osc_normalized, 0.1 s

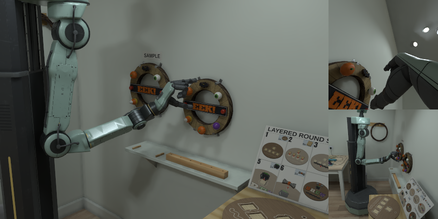R 523 215 338, 96 27 -7, 9 -8 99, 70, tips 20 -6 149, 19 114 151, 8 52 89, -14 48 80. Camera 500 -1134 566, -7 97 -22, 100 7 1

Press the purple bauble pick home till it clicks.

[0.045, -0.007, -0.106, 0.017, 0.029, -0.001, -0.02, 0.001, 0.025, -0.002, -0.003, -0.010, -0.006, 0.000, 0.000, 0.000, 0.000, 0.000, 0.000]
